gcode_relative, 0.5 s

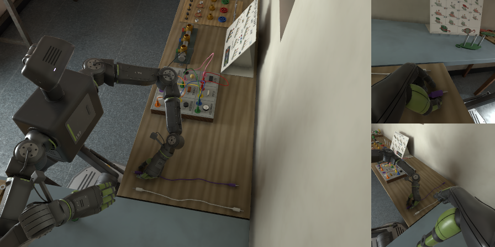R 323 -280 377, -31 39 -87, 77 64 1, 96, tips 15 -12 123, 21 106 124, 4 106 125, -13 107 122, -28 104 102. L 326 -13 21, -69 -15 -71, -21 98 0, 14, tips 15 -26 125, 16 -67 125, 6 -43 74, -10 -40 66, -22 -39 60. Base. Camera 698 -531 1247, -18 56 -81, 94 33 2

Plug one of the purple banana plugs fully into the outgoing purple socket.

T2 G91 G1 X-1.9 Y-1.2 Z-9.4 A1.0 B-0.1 C0.0 S8.3
T2 M100 (thumb) 0.0 -6.1 0.3
T2 M100 (index) 0.3 4.4 -0.2
